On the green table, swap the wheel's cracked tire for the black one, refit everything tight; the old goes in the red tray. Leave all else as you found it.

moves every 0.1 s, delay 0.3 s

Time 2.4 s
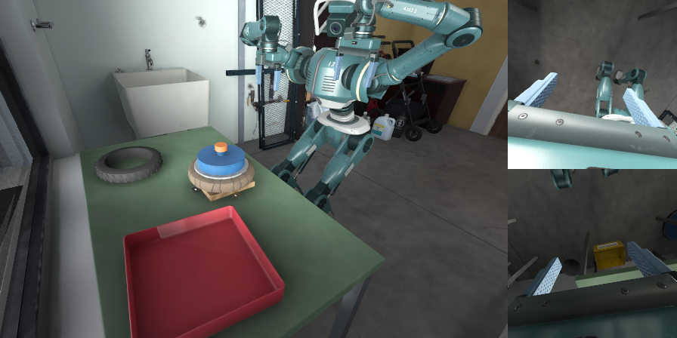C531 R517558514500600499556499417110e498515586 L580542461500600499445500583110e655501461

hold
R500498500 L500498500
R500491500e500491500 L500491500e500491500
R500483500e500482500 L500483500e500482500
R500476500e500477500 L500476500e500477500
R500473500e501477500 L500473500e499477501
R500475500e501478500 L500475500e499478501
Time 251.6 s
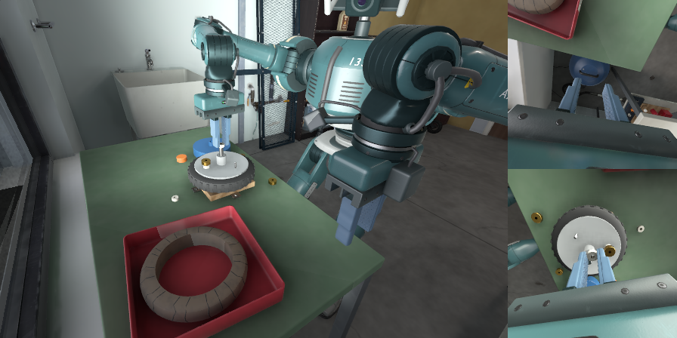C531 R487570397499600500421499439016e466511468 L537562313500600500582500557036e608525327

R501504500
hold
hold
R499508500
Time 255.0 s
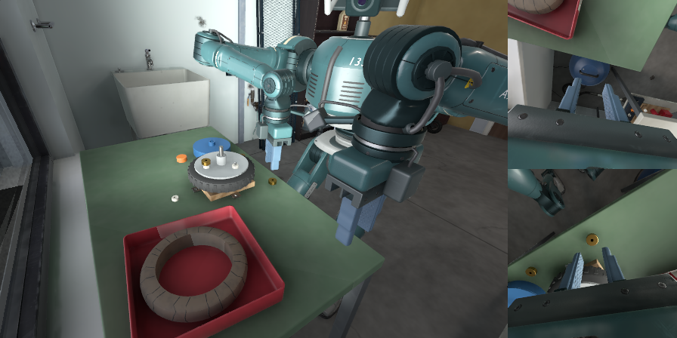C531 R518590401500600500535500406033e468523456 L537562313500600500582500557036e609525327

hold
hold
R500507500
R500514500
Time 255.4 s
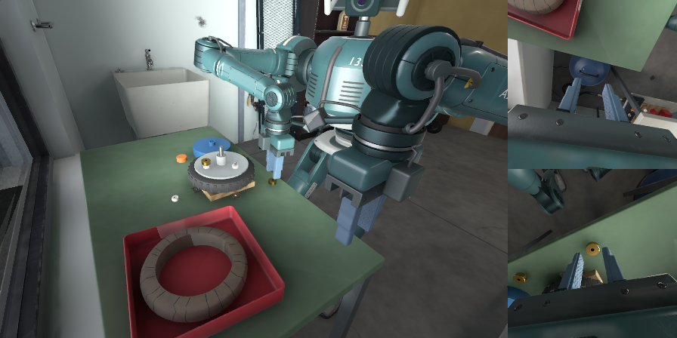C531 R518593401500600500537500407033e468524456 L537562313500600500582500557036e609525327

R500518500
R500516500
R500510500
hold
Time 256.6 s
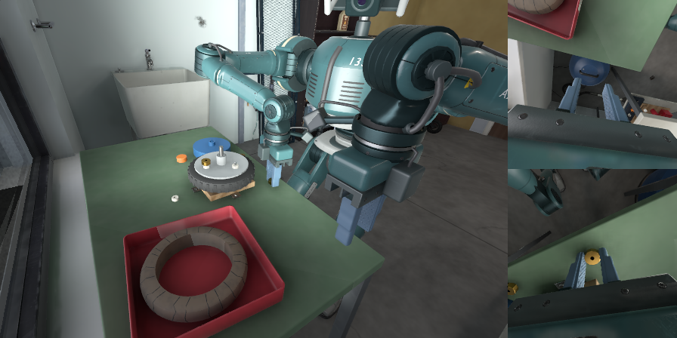C531 R518601401500600500537500407023e468528455 L537562313500600500582500557036e609525327

R500481500e501486501
R498465499500498500500
R494454499500493500500
R483456498500477500500
R472465496501460500500
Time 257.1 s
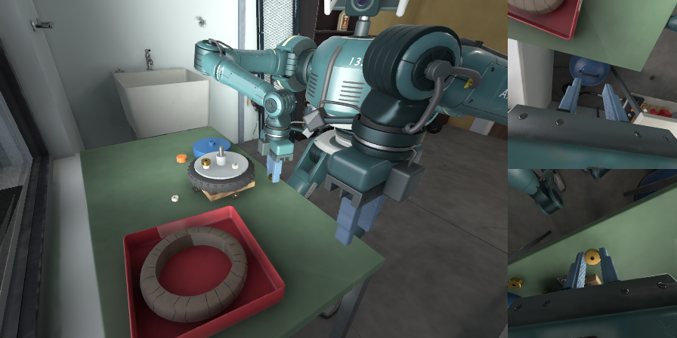C531 R518593401500600500538500407023e468523456 L537562313500600500582500557036e609525327

R464475495501450499500
R462482495500447500500
R462487495500447500500
R464489495500450500500
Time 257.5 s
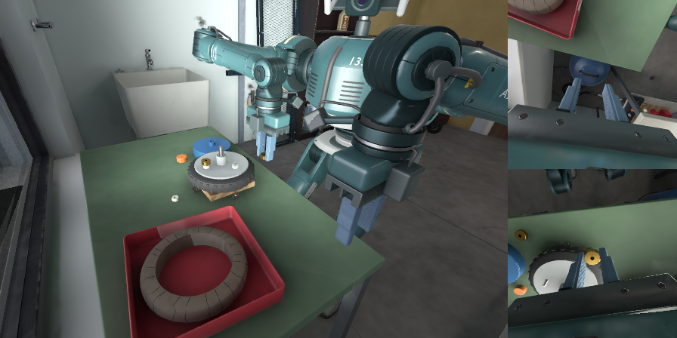C531 R507577399500600500578500438023e466518462 L537562313500600500582500557036e609525327

R474495496500463500500
R485500498500478501500e499500503
R494502499500490501500e500498501
hold
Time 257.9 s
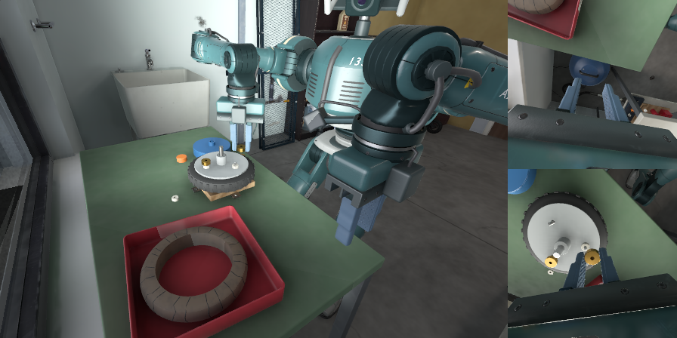C531 R493573397501600500600499501023e464520467 L537562313500600500582500557036e609525327

R500500500
R500500500500500500500
R500501500500499500500
R500506500500495500500
R501512500500491500500
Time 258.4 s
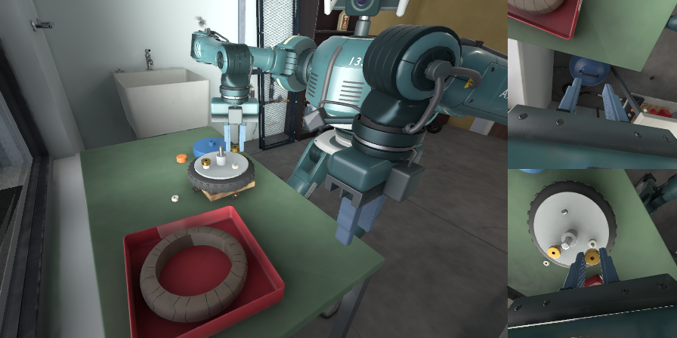C531 R491573397500600500600500510023e464520467 L537562313500600500582500557036e609525327

R501517500500491500500
R500519500500494500500
R500516500500497500500
R500511500
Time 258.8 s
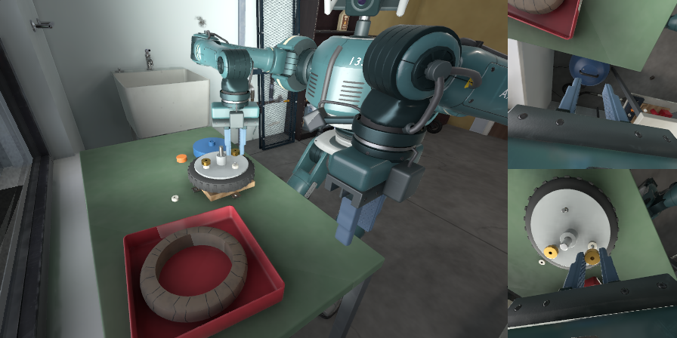C531 R491577397500600500598500519023e464522467 L537562313500600500582500557036e609525327

R500506500
R500502500
hold
hold
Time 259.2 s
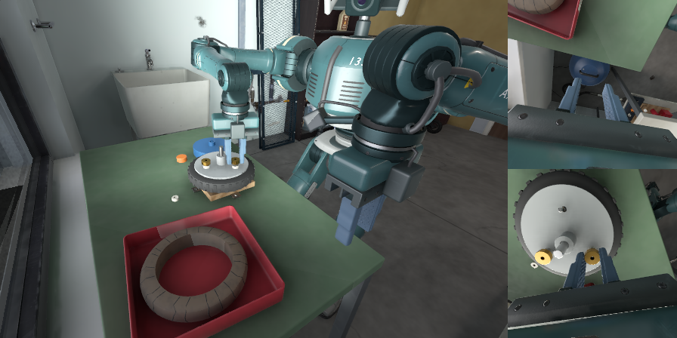C531 R491582397500600500598500522023e463525467 L537562313500600500582500557036e609525327

R500501500500523500500
R500501500500546500500
R500501500500556500500e501496499
R500501501500557500500
R500501501500557501500
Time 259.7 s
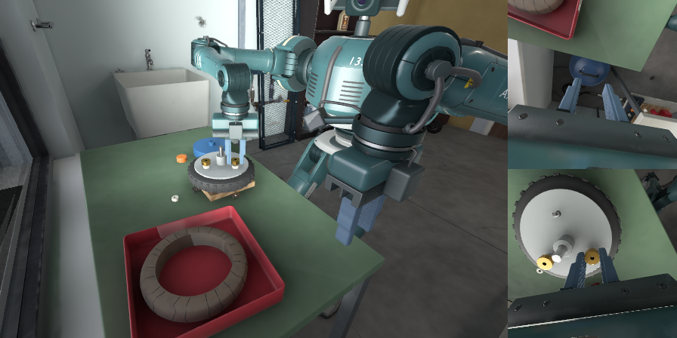C531 R491582397500600500599500490022e463525467 L537562313500600500582500557036e609525327

R500501501500557501500
R500501501500557500500e501493500
R500501501500557500500
R500501501500557501500
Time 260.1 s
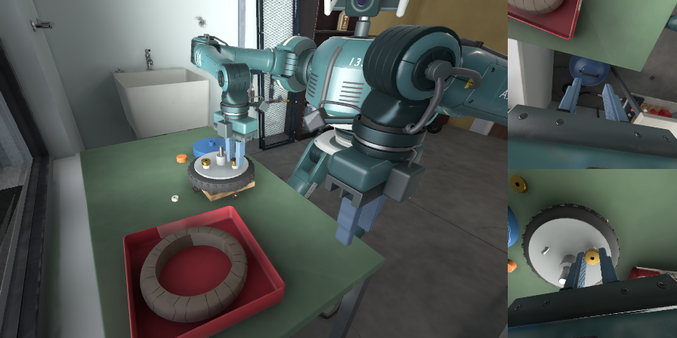C531 R491582397500600500559500420022e464523467 L537562313500600500582500557036e609525327

R500501501500556500500
R500501501500557500500
R500501501500557500500
R500501501500557500500e502493498
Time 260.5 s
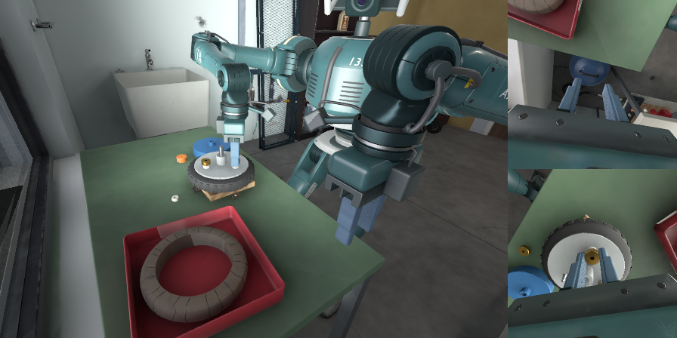C531 R491583397500600500480500402022e464521467 L537562313500600500582500557036e609525327

R500501501500556500500
R500501501500557501500
R500501500500557501500
R500501500500556500500
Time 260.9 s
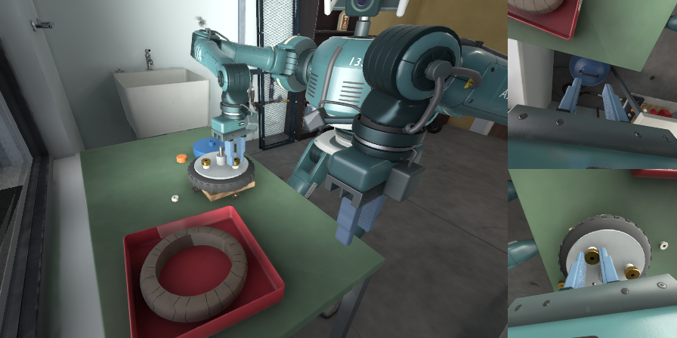C531 R491583397500600500414500449022e464519467 L537562313500600500582500557036e609525327

R500501500500557500500
R500501500500557501500e502491500
R500501500500556501500
R500501500500557501500
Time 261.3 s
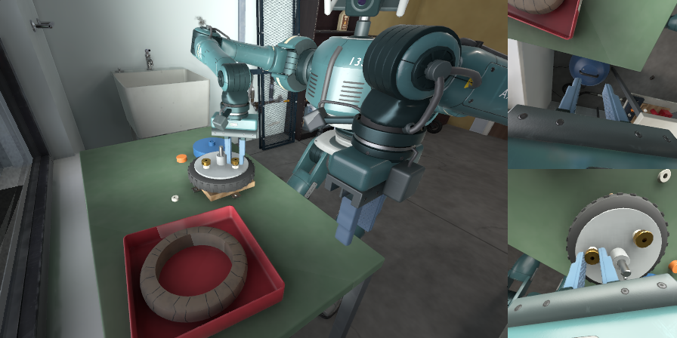C531 R491583397500600500405500531022e465517467 L537562313500600500582500557036e609525327

R500501500500557501500
R500501500500556501500e503491498
R500501500500557500500
R500501500500557500500
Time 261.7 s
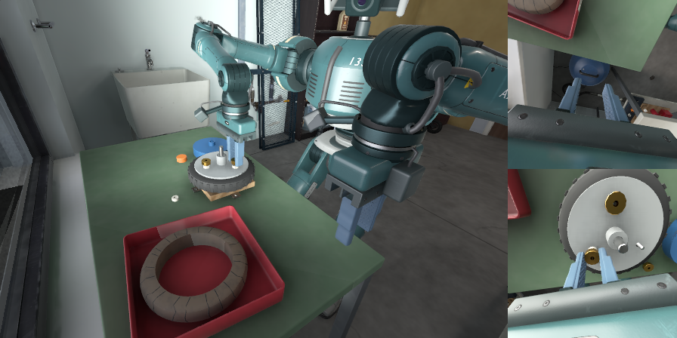C531 R492583397500600499458501591022e465514467 L537562313500600500582500557036e609525327

R499501500500556500500
R499501500500556500500e505490497
R499501500501553501510
R499501500501534500509
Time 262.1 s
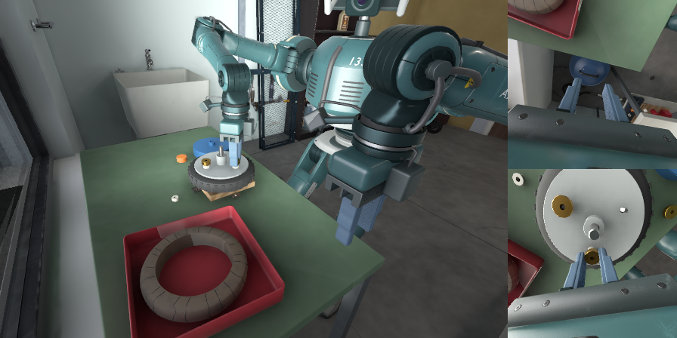C531 R492583397500600499540500592022e467511466 L537562313500600500582500557036e609525327

R500499499500513500500
hold
R500500500500496500500
R500500500500476500500
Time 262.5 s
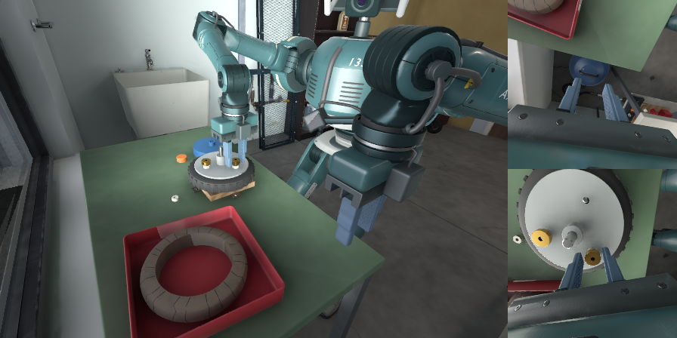C531 R491583397500600500580500561031e468508465 L537562313500600500582500557036e608525327

R500500500500455500500
R500500500500446500500
R500500500500444500500
R500500500500443499500
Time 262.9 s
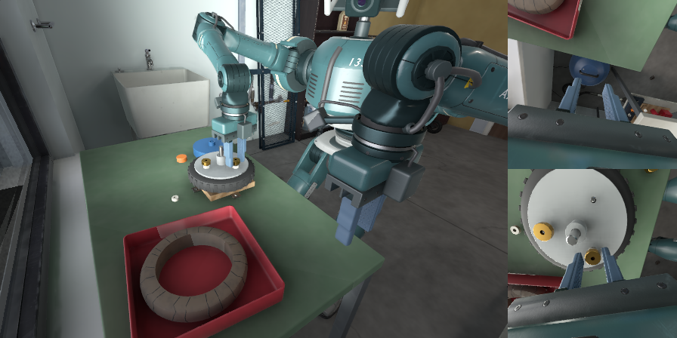C531 R491583397500600500555500583031e467509466 L537562313500600500582500557036e608525327

R500500500500443499500
R500500500500444500500e498505501
R500500500500443500500
R500500500500443500500
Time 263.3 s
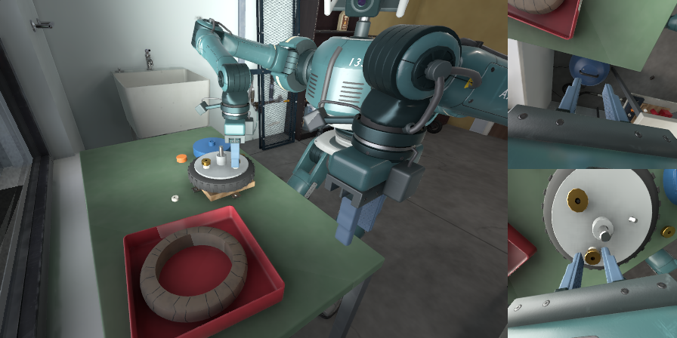C531 R491583397500600500476500597031e466514466 L537562313500600500582500557036e608525327

R500500500500443500500
R500500500500443500500
R500500500500443500500e499504500
R500500500500443499500
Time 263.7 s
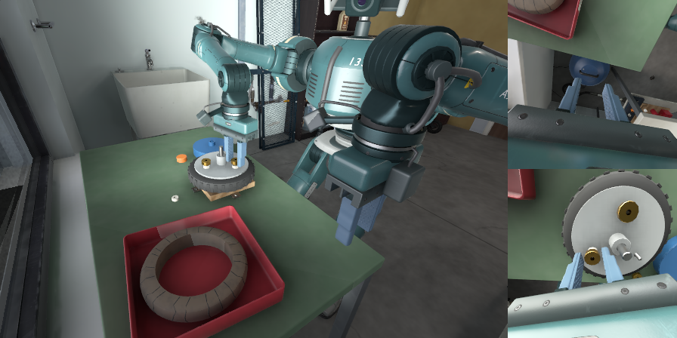C531 R491583397500600500412500547031e465516466 L537562313500600500582500557036e609525327

R500500500500443499500
R500500500500444500500
R500500500500443500500
R500500500501443500500
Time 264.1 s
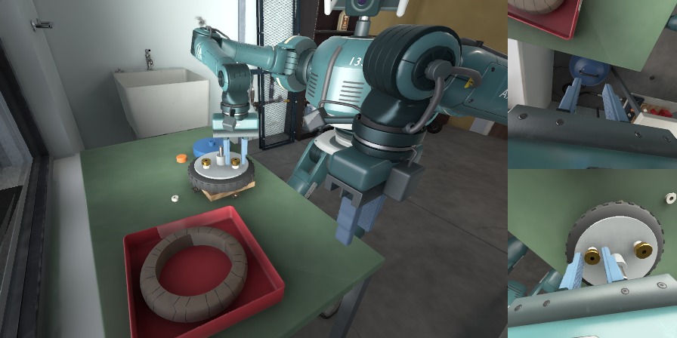C531 R491583397500600500406500466031e464519467 L537562313500600500582500557036e609525327

R500500500500443500500e500503499
R500500500500444500500
R500500500500443500500
R500500500501443499500
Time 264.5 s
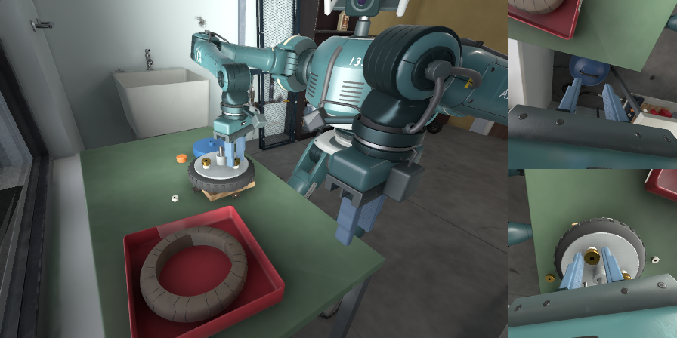C531 R491583397500600500462500407031e464521467 L537563313500600500582500557036e609525327

R500500500501443499500
R500500500500444500500e500500500
R500500500500443500500
R500500500500444500500
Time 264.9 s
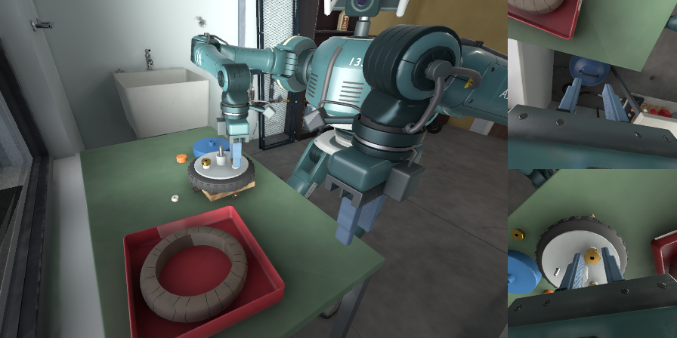C531 R491583397500600500544500410031e464523467 L537562313500600500582500557036e609525327

R500500500500443499500
R500500500500443499500
R500500500500448500500
R500500500500467500500
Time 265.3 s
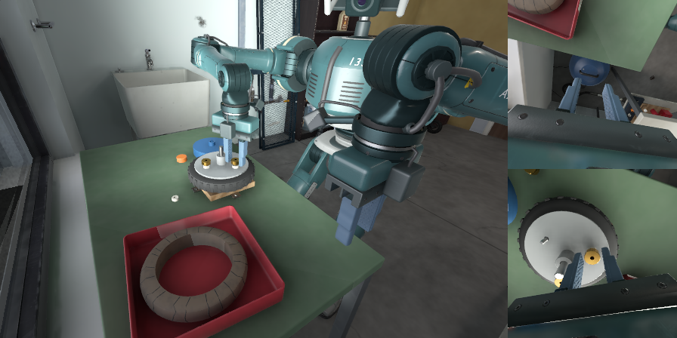C531 R491583397500600500596500472031e463524467 L537562313500600500582500557036e609525327

R500500500500487500500
hold
R500500500500500500469
hold
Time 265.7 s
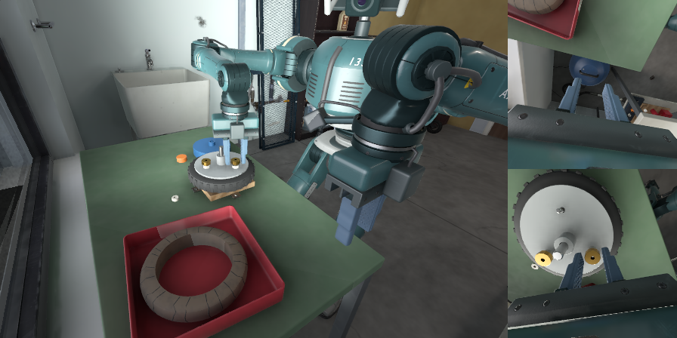C531 R491583397500600500598500522031e463526467 L537562313500600500582500557036e609525327

hold
hold
hold
hold
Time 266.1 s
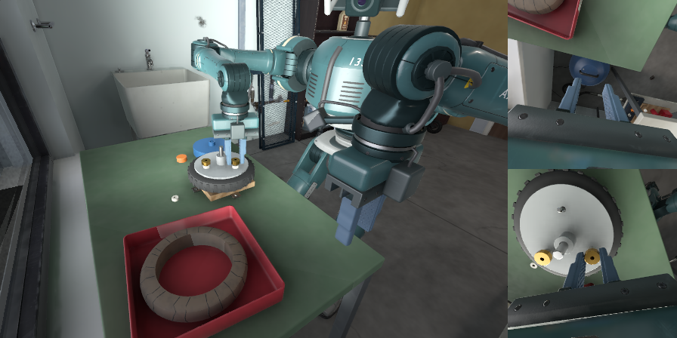C531 R491583397500600500597500522022e463526467 L537562313500600500582500557036e609525327

R500500500500523500500e501495499
R500500500500547501500
R500500500500556501500
R500500500500556500500
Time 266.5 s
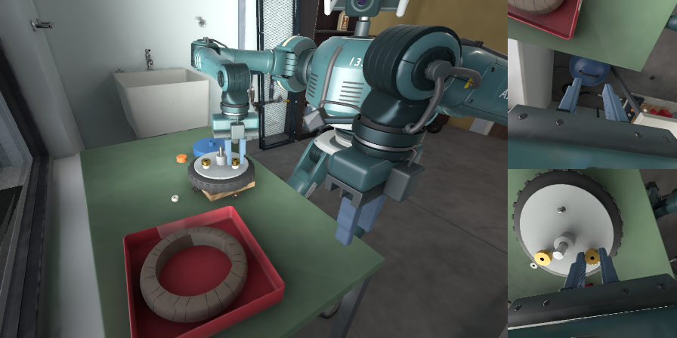C531 R491583397500600500599500510022e463525467 L537562313500600500582500557036e609525327

R500500500500556500500
R500500500500557501500
R500500500500557501500e501494499
R500500500500557500500
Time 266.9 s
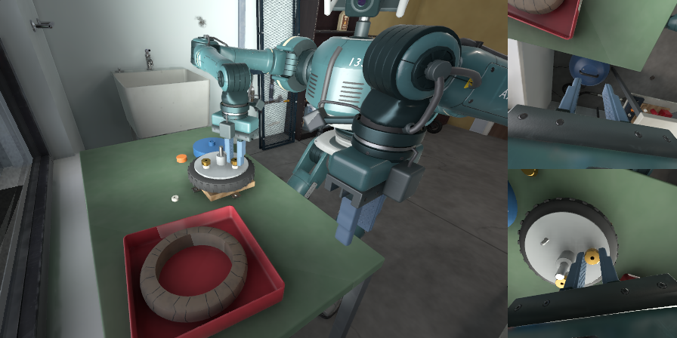C531 R491583397500600500575500434022e463524467 L537562313500600500582500557036e608525327

R500500500500557500500
R500500500500557500500e501494500
R500500500500557500500
R500500500500556501500
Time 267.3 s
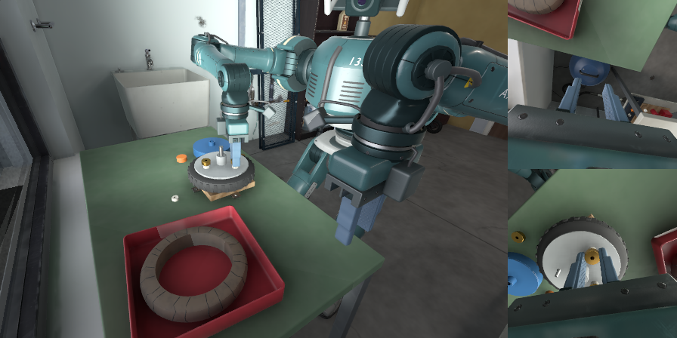C531 R491583397500600500500500400022e464522467 L537562313500600500582500557036e609525327

R500500500500556501500
R500500500500557500500
R500500500500557500500e501493501
R500500500500556501500
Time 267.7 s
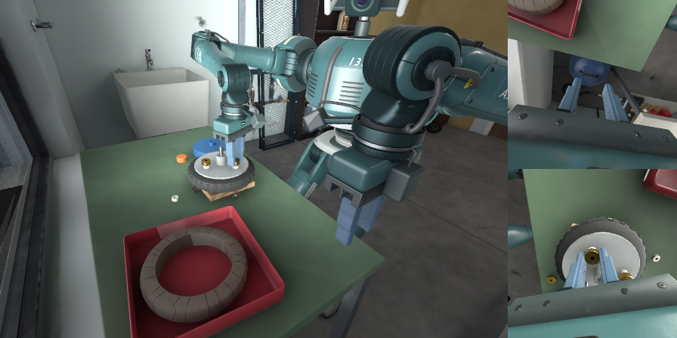C531 R491583397500600500426500433022e464520467 L537562313500600500582500557036e609525327

R500500500500556501500
R500500500500556501500
R500500500500557501500e502492499
R500500500500557501500
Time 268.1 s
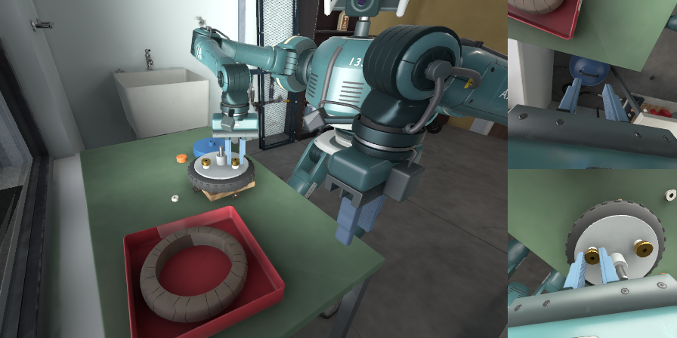C531 R491583397500600500400500509022e465518467 L537562313500600500582500557036e609525327

R500500500500557501500
R500500500500556501500
R499500500500556501500e503491498
R499500500500557501500
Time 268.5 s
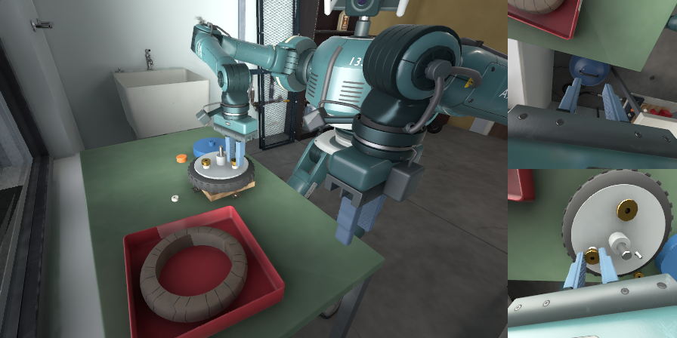C531 R491583397500600500441501581022e465515467 L537562313500600500582500557036e609525327

R500500500500557501500
R500500500500557500500
R500500501500557500500e504490498
R500500501500553500510
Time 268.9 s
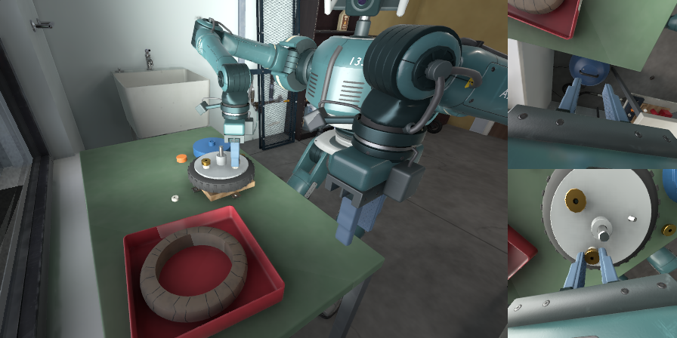C531 R491583397500600500520500598022e466512466 L537562313500600500582500557036e609525327

R499500501500534500509
hold
R500500500
R500500499500496500500
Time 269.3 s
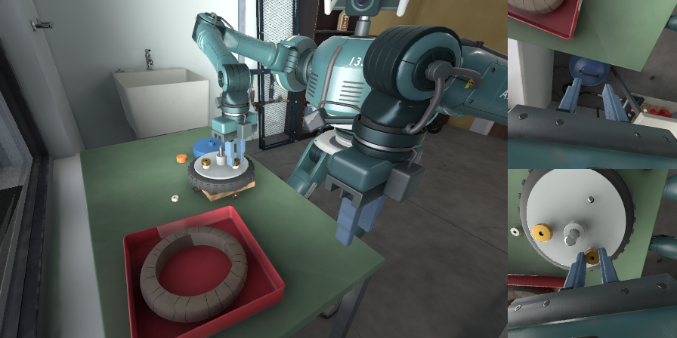C531 R491583397500600500578500562031e467508466 L537562313500600500582500557036e609525327

R500500499500477500500
R500500500500456500500
R500500500500445500500
R500500500500443500500
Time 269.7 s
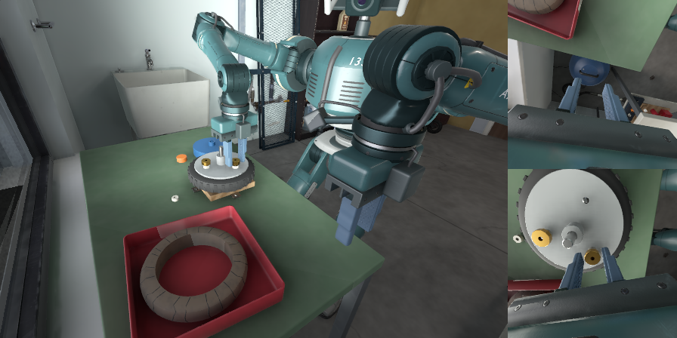C531 R491583397500600500570500571031e467509466 L537562313500600500582500557036e609525327

R500500500500444500500
R500501500501443500500e499505500
R500500500500444500500
R501500500500444500500
